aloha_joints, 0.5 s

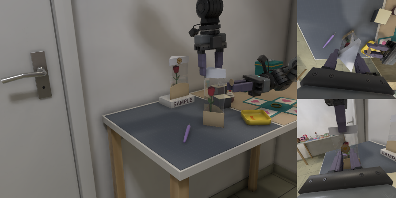R joints 21 35 -96 69 28 48 -140, 309 -40 125, 24 97 0, 97 -24 0, 24. L joints 86 9 -126 103 -56 -7 -12, 329 53 195, -9 2 -100, -24 -97 0, 50. Torso joints 630. Base. Camera -328 713 408, 81 -50 -32, -54 -84 -5
[1.493, 0.161, -2.203, 1.805, -0.976, -0.123, -0.212, 0.54, 0.371, 0.612, -1.679, 1.206, 0.489, 0.841, -2.442, 0.25, 0.630, 0.000, 0.000, 0.000]

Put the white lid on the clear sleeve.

[1.477, 0.165, -2.222, 1.843, -0.945, -0.241, -0.187, 0.52, 0.371, 0.615, -1.680, 1.209, 0.490, 0.841, -2.443, 0.24, 0.629, 0.000, 0.000, 0.000]
